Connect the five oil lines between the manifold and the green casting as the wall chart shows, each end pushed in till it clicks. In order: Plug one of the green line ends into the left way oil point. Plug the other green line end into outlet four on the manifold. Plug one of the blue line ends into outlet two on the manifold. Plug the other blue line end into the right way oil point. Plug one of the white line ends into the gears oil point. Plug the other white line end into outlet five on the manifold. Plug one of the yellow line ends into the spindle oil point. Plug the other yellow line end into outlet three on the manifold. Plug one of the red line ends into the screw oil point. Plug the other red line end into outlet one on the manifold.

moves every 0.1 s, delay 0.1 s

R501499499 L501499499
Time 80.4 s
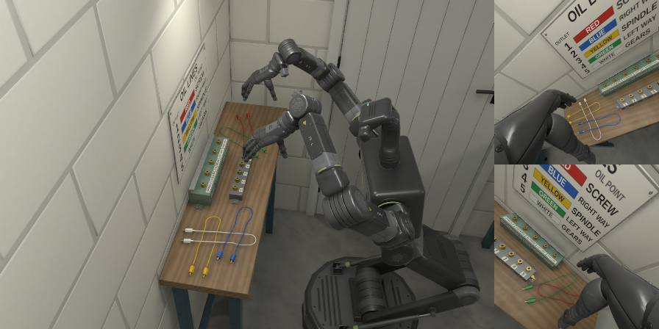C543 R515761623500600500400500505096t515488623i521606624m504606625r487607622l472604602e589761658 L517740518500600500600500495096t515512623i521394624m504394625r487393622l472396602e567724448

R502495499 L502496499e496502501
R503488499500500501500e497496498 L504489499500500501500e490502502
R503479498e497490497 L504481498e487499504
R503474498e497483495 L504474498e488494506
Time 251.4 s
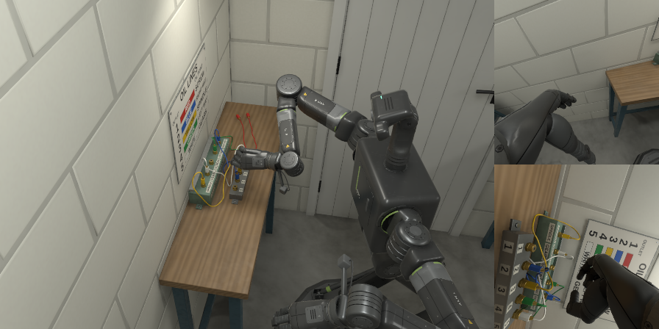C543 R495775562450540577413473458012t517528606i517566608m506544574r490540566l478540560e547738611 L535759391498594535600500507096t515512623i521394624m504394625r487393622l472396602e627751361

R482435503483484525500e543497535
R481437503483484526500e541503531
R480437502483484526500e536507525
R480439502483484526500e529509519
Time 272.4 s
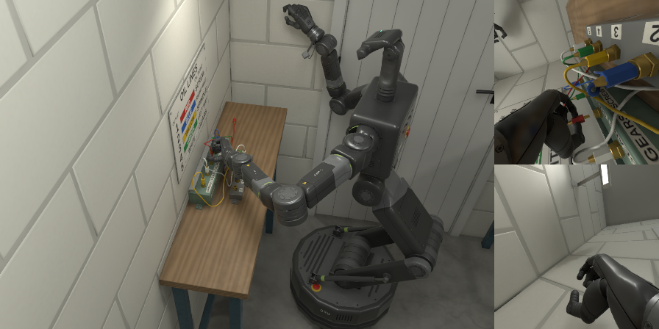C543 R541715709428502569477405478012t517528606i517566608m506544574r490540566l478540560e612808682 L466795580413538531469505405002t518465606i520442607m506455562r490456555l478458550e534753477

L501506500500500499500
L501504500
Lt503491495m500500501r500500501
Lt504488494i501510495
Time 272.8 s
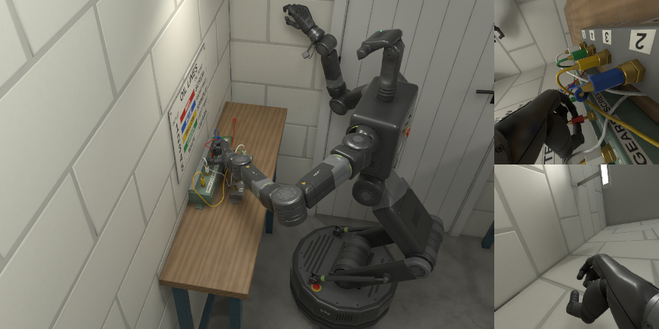C543 R541715709428502569477405478012t517528606i517566608m506544574r490540566l478540560e612808682 L466798580413539531469505405002t517465606i520442607m506455562r490456555l478458551e534754477

Lt504486493i501511494
Lt504482490i502515491
L500503500t505477485i504519487
L500505499t505475483i505521485
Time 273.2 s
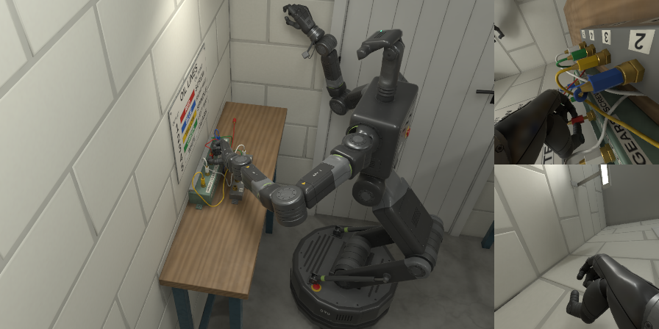C543 R541715709428502569477405478012t517528606i517566608m506544574r490540566l478540560e612808682 L466798580413539531469505405001t517465606i518442607m506455563r490456556l478458551e534755477

L500508499
L500509499
L500511499
L500513499
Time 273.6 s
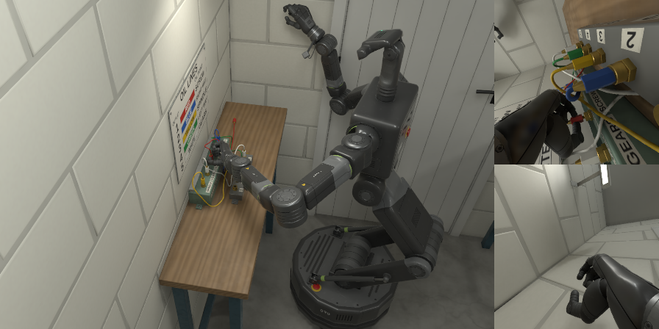C543 R542715709428502569477405478012t517528606i517566608m506544574r490540566l478540560e612808682 L465800579413538531469505405000t516463605i518442607m506455563r490456556l478458551e534757477

L500510499
L500511500t505478485
L501511500
L502511500
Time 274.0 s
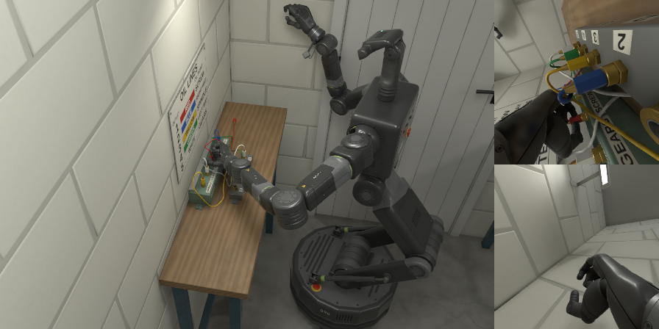C543 R542715709428502569477405478012t517528606i517566608m506544574r490540566l478540560e612808682 L465801579413538531469505405000t515463604i518442607m506455563r490456556l478458551e534758477

L502511498
L501511497
L500512497
L499511498
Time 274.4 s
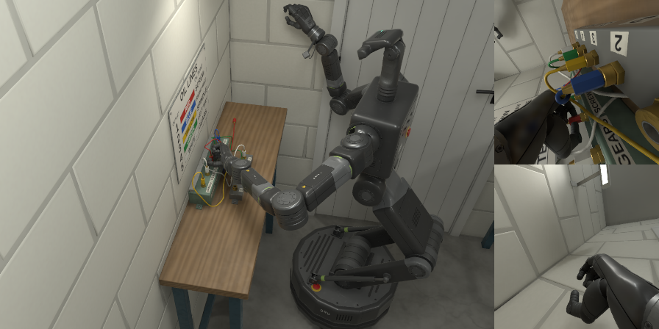C543 R542715709428502569477405478012t517528606i517566608m506544574r490540566l478540560e612808682 L465801579413538531469505405000t514462604i518441608m506455563r490456556l478458551e534759477

L501505499
L502500500
L502497501
L503496501
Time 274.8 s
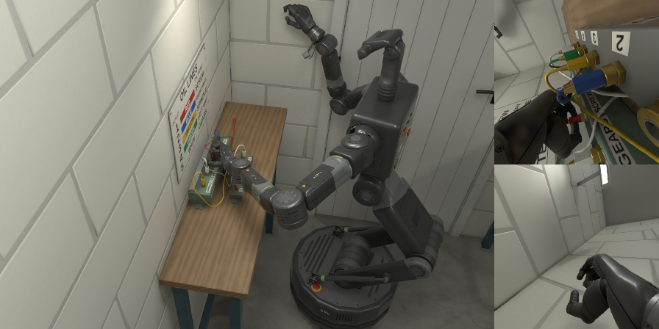C543 R541715709428502569477405478012t517528606i517566608m506544574r490540566l478540560e612808682 L465801579413539531469505405000t515462604i518442608m506455563r490456556l478458551e534757477

L503496501
Lt505481488i505521486
Lt505478486i505522484
hold
Lt504483489i504518488
Lt501494497i501507497
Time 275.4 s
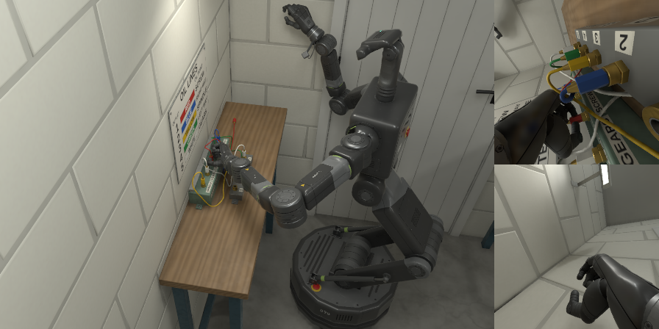C543 R541715709428502569477405478012t517528606i517566608m506544574r490540566l478540560e612808682 L465801579413539531469505405000t515463605i519442608m506455563r490456556l478458551e534757477

Lt500501500i499500500
Lt500501500i500499500
Lt500501499i500498499
Lt500502499i500498499
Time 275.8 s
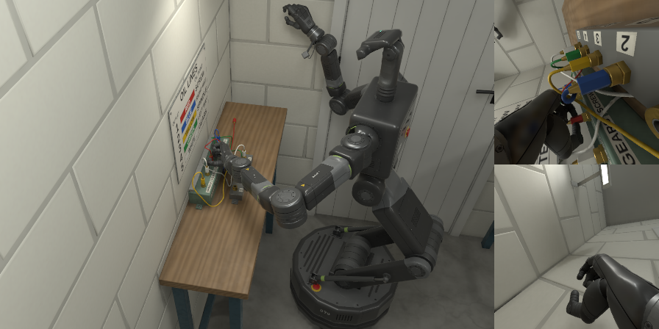C543 R541715709428502569477405478012t517528606i517566608m506544574r490540566l478540560e612808682 L466800579413539531469505405003t515465606i518440609m506455563r490456556l478458551e534756477

Lt500505500i499495499m500501502r500501501l500501501
Lt501507502i499495500m500501505r500500503
Lt502505501m500502507r500501504l500502505
Lt502502501i500499500m500501507r500504505l500501504
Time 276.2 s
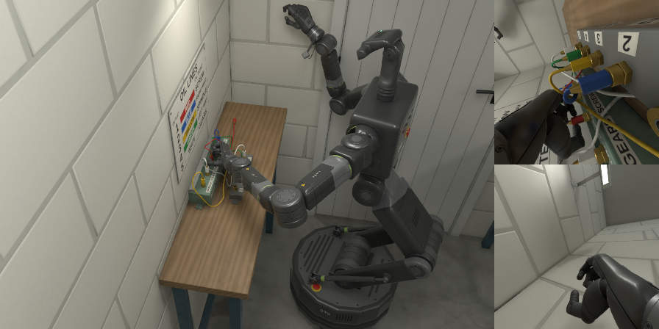C543 R541715709428502569477405478012t517528606i517566608m506544574r490540566l478540560e612808682 L466800579413539531469505405012t516472606i517434608m506456568r490457559l478460553e534756477

L503498500m500500506r500502506
L512493497l501501503
L522486493r500499503l501501503
L526473494501498499500m500500501r500500502
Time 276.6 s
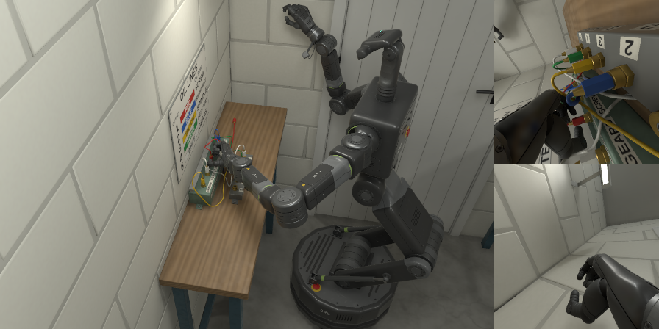C543 R541715709428502569477405478012t517528606i517566608m506544574r490540566l478540560e612808682 L469798579413539531469505405012t517472606i517434608m506457573r490459564l478461557e537754474

L527461497502497497500l500500502e515487486
L523467510505493492500e503491497
L516485526509487485500
L509496538512482481500
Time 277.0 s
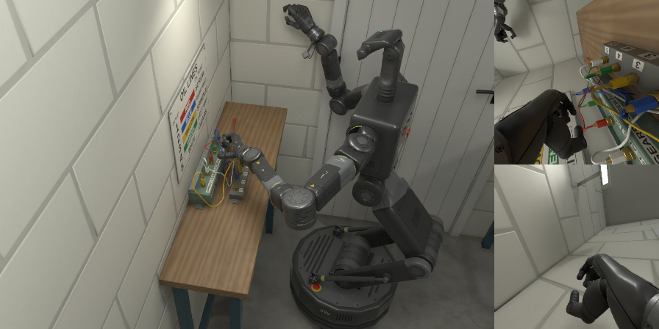C543 R542715709428502569477405478012t517528606i517566608m506544574r490540566l478540560e612808682 L479786580414545526477512403012t517472606i518434608m506457574r490460566l478461559e537750474

L506503544514479479500
L505505545515479479500
L505506545515479478500
L505505544515478478500e469505555
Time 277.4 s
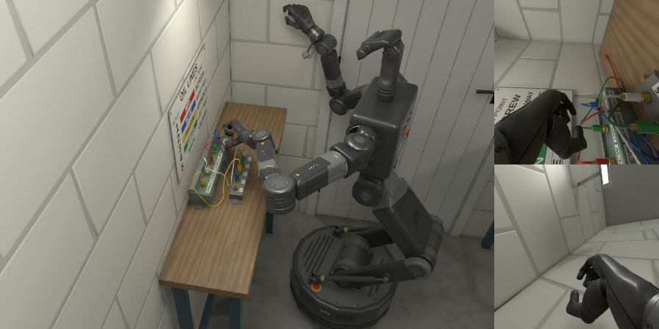C543 R541715709428502570477405478012t517528606i517566608m506544574r490540566l478540560e612808682 L482789600428569513518535408012t517472606i518434608m506457574r490460566l478461559e522752493

L504505543514478478500e474504556
L504506543514479478500e480507556
L504507543515479478500e485510556
L504506542515478478500e489510554
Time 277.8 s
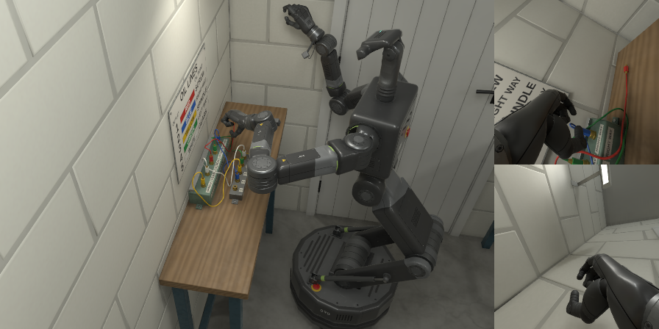C543 R541715709428502569477405478012t517528606i517566608m506544574r490540566l478540560e612808682 L484792616448585509553540425012t517472606i518434608m506457574r490460566l478461559e513754517

L504507541515478478500e493511552
L504506541515478479500e497512550
L503506541515479479500e501513548
L503508541514479479500e504514546
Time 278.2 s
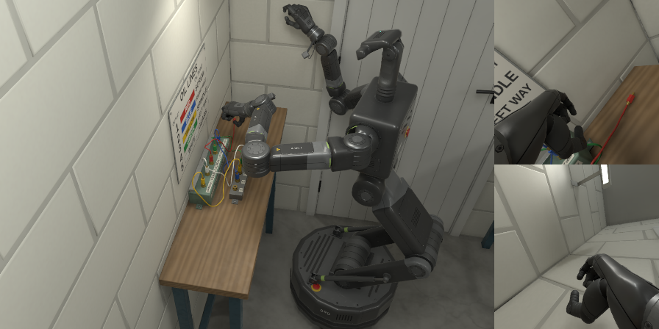C543 R541715710428502569477405478012t517528606i517566608m506544574r490540566l478540560e612808683 L486796634474595516584531456012t517472606i518434608m506457574r490460566l478461559e511759538

L504508540514479479500e507514544
L504513538514480479500e509516541
L503521534513482481500e511519535
L502528526510486486500e511520526
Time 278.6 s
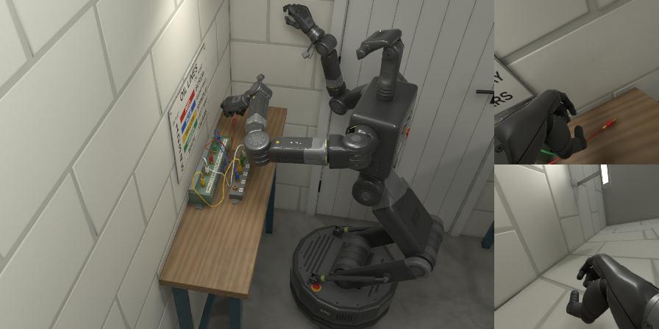C543 R541715710428502569477405478012t517528606i517566608m506544574r490540566l478540560e612808683 L488803654499594533600504491012t517472606i518434608m506457574r490460566l478461559e515766556

L501527514506491492500e508516514
L501521504
L501511499501499500500
L501503499
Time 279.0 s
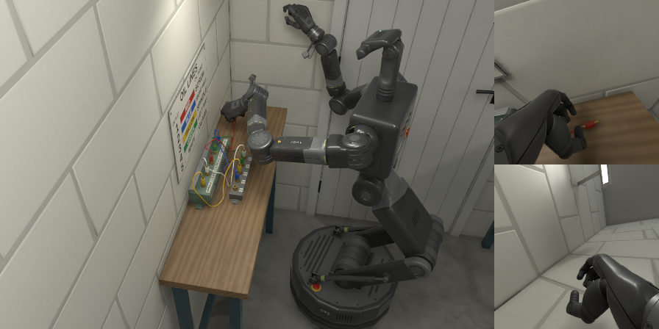C543 R541715710428502569477405478012t517528606i517566608m506544574r490540566l478540560e612808683 L489812658503592538600497500012t517472606i518434608m506457574r490460566l478461559e517771560

hold
hold
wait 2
L500499498
L500498497
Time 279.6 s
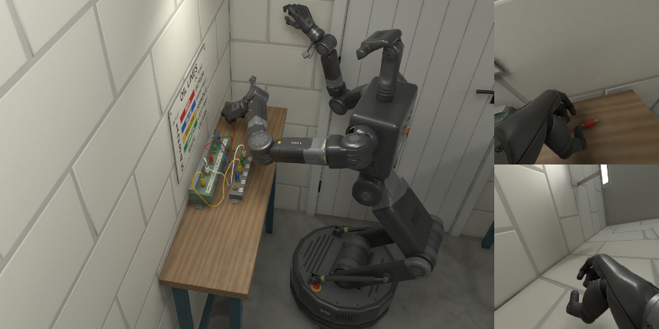C543 R541715710428502569477405478012t517528606i517566608m506544574r490540566l478540560e612808683 L489813658503592538600497499012t517472606i518434608m506457574r490460566l478461559e517772560

L500498497
hold
hold
L502508507501501500500
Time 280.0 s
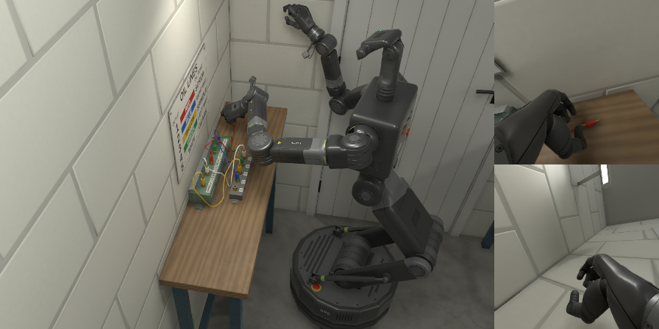C543 R541715710428502569477405478012t517528606i517566608m506544574r490540566l478540560e612808683 L489812658503592538600497499012t517472606i518434608m506457574r490460566l478461559e517772559

L504517514501502500500
L504522513
L502519509500501500500
L501516503
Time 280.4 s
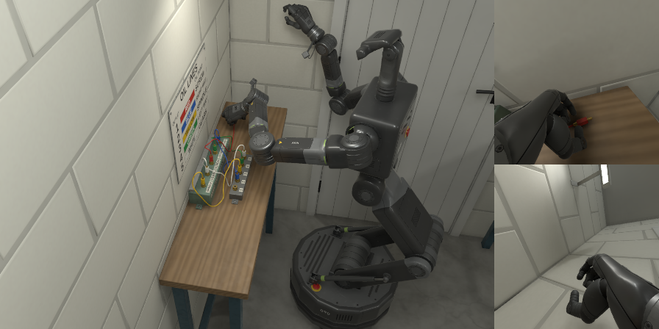C543 R541715710428502569477405478012t517528606i517566608m506544574r490540566l478540560e612808683 L490820663504592539600497497012t517472606i518434608m506457574r490460566l478461559e520776564

L501513500
L501507498
hold
L501502499500500499500
